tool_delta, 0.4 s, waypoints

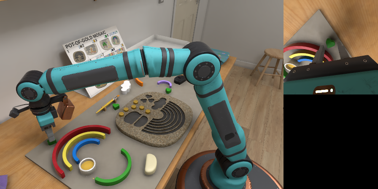R -346 592 575, 0 100 1, -57 0 82, 42. Camera 645, 1 57 82, 100 -2 0

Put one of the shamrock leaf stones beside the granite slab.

R500500522
